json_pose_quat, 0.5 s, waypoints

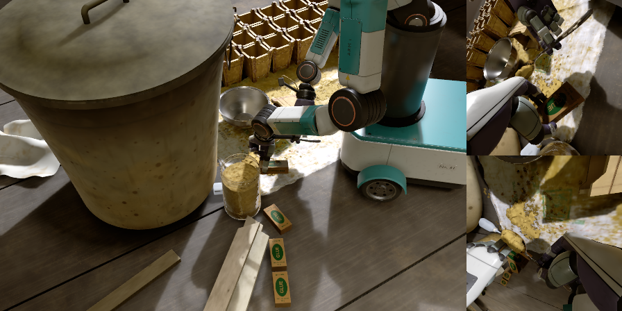R 275 82 112, -4 100 -7, 7 -7 -99, 0, tips 15 41 121, 24 54 121, 6 55 122, -8 29 64, -17 31 56. L 358 178 74, 4 36 -93, -19 92 34, 36, tips 15 -19 122, 24 -71 123, 6 -71 122, -8 -28 65, -16 -31 57. Camera 183 1193 1204, 18 -67 -72, -98 -22 -4
{"right": {"position": [0.275, 0.082, 0.112], "rotation": [0.680, -0.732, -0.041, -0.008], "gripper": 0.000, "thumb": [0.015, 0.041, 0.121], "index": [0.024, 0.054, 0.121], "middle": [0.006, 0.055, 0.122], "ring": [-0.008, 0.029, 0.064], "little": [-0.017, 0.031, 0.056]}, "left": {"position": [0.358, 0.178, 0.074], "rotation": [0.039, -0.091, 0.979, 0.178], "gripper": 0.036, "thumb": [0.015, -0.019, 0.122], "index": [0.024, -0.071, 0.123], "middle": [0.006, -0.071, 0.122], "ring": [-0.008, -0.028, 0.065], "little": [-0.016, -0.031, 0.057]}}

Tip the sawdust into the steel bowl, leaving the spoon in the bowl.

{"right": {"position": [0.290, 0.130, 0.163], "rotation": [0.682, -0.730, -0.022, -0.028], "thumb": [0.015, 0.050, 0.118], "index": [0.022, 0.049, 0.119], "middle": [0.006, 0.051, 0.120], "ring": [-0.008, 0.029, 0.063], "little": [-0.017, 0.031, 0.057]}, "left": {"position": [0.285, 0.244, 0.078], "rotation": [0.045, -0.102, 0.987, 0.113], "gripper": 0.022, "thumb": [0.016, -0.030, 0.119], "index": [0.023, -0.063, 0.122], "middle": [0.006, -0.067, 0.121], "ring": [-0.008, -0.028, 0.063]}}
